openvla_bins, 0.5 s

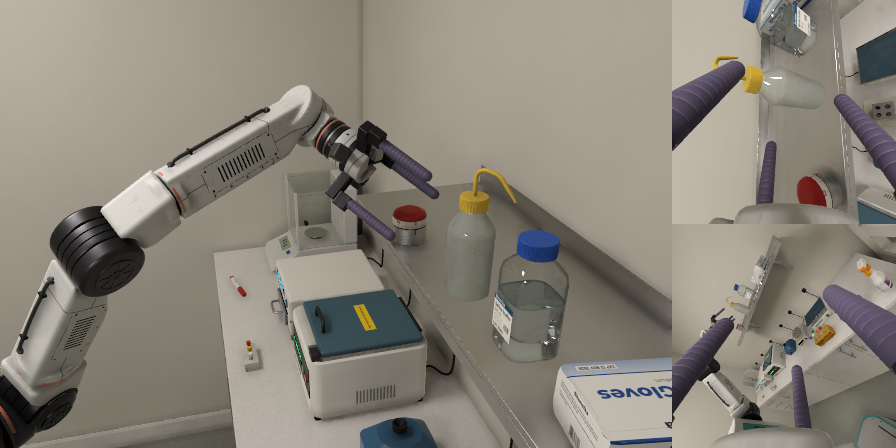R -444 476 340, 93 -10 34, 33 61 -72, 116. L 124 -36 933, 74 60 -31, -63 78 2, 116. Camera 2014, -2 -90 -43

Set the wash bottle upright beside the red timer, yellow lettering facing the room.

128 128 128 128 128 128 255 151 147 118 128 128 128 255
